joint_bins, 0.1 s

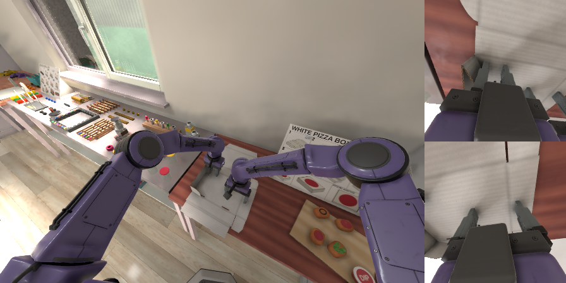R joints 110 12 42 96 -54 -55 104, 471 -66 15, 1 0 -100, -38 -93 0, 86. L joints 104 -2 35 61 -25 -63 35, 586 53 22, 1 0 -100, -38 -93 0, 30. Torso joints 785. Base. Camera 128 9 667, 73 9 -67, 12 -99 0

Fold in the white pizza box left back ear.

128 128 128 128 128 128 128 231 128 128 128 128 128 128 129 82 128 128 128 128
